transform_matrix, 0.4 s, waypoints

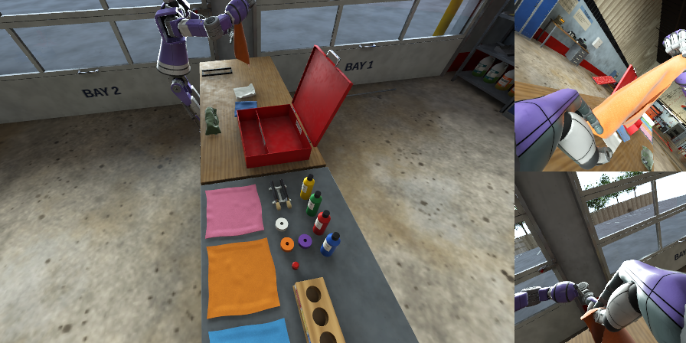R 447 -48 1307, -58 54 -61, 65 76 5, 0, tips 13 42 123, 17 53 124, 7 45 62, -10 43 56. L 413 125 1060, -51 -84 -20, -86 52 0, 12, tips 15 -28 124, 15 -66 125, 6 -43 74, -10 -40 66. Base. Camera 262 -1851 1734, 10 64 -76, 98 -18 -2
right matrix: -0.494 0.646 -0.582 0.447 0.364 0.762 0.536 -0.048 0.789 0.053 -0.612 1.307; gripper: 0.000; thumb: 0.013 0.042 0.123; index: 0.017 0.053 0.124; middle: 0.007 0.045 0.062; ring: -0.010 0.043 0.056
left matrix: -0.098 -0.856 -0.508 0.413 -0.171 0.517 -0.839 0.125 0.980 0.004 -0.197 1.060; gripper: 0.012; thumb: 0.015 -0.028 0.124; index: 0.015 -0.066 0.125; middle: 0.006 -0.043 0.074; ring: -0.010 -0.040 0.066
base: 0.000 0.000 0.000

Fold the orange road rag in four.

right matrix: -0.346 0.805 -0.483 0.445 0.416 0.592 0.690 -0.049 0.841 0.038 -0.540 1.307; thumb: 0.017 0.057 0.116; index: 0.019 0.039 0.118; ring: -0.010 0.042 0.056
left matrix: -0.101 -0.849 -0.519 0.413 -0.167 0.529 -0.832 0.125 0.981 0.003 -0.196 1.060; gripper: 0.011; thumb: 0.015 -0.027 0.124; middle: 0.007 -0.043 0.075
